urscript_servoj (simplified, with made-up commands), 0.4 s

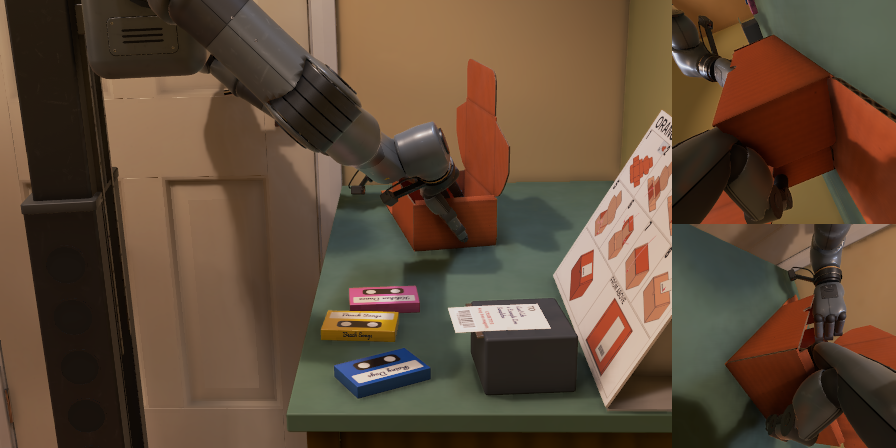R joints 41 34 -82 91 27 -22 -14, 522 56 32, 49 6 -87, -6 100 3, 41, tips 17 20 124, 26 79 125, 6 74 125, -15 74 121. L joints -3 53 -42 101 59 18 -94, 549 252 69, 95 12 -28, -15 98 -10, 0, tips 15 -37 108, 24 -50 108, 6 -45 64, -14 -43 56. Torso joints 770. Base. Camera 243 -1476 544, 4 95 -31, 100 -6 -4
right: servoj([0.7233, 0.5878, -1.4252, 1.5877, 0.4758, -0.3834, -0.2526])
right: rq_move(147)
right: set_thumb([0.017, 0.020, 0.124])
right: set_index([0.026, 0.079, 0.125])
right: set_middle([0.006, 0.074, 0.125])
right: set_ring([-0.015, 0.074, 0.121])
left: servoj([-0.0443, 0.9277, -0.7365, 1.7541, 1.0367, 0.3143, -1.6362])
left: rq_move(255)
left: set_thumb([0.015, -0.037, 0.108])
left: set_index([0.024, -0.050, 0.108])
left: set_middle([0.006, -0.045, 0.064])
left: set_ring([-0.014, -0.043, 0.056])
set_torso([0.770])
set_base([0.000, 0.000, 0.0000])

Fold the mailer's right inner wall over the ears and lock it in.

right: servoj([0.7221, 0.5980, -1.4264, 1.5836, 0.4927, -0.3492, -0.2585])
right: rq_move(170)
right: set_thumb([0.017, 0.027, 0.124])
right: set_index([0.026, 0.078, 0.125])
right: set_middle([0.006, 0.073, 0.125])
right: set_ring([-0.015, 0.067, 0.121])
left: servoj([-0.0303, 0.9243, -0.7636, 1.7260, 1.0199, 0.3516, -1.6341])
left: set_thumb([0.021, -0.053, 0.097])
left: set_index([0.023, -0.036, 0.097])
left: set_ring([-0.013, -0.042, 0.057])
